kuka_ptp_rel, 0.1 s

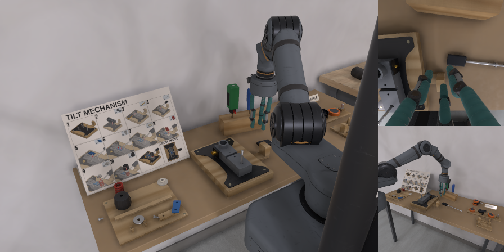R joints 7 24 53 75 -13 63 91, 601 -240 120, 0 6 -100, 62 -79 -5, 34. Torso joints 827. Base. Camera -222 477 772, 77 -38 -52, -47 -88 -5

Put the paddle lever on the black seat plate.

PTP_REL {A1 1.59, A2 -0.19, A3 2.63, A4 -3.51, A5 -1.05, A6 0.60, A7 2.22}
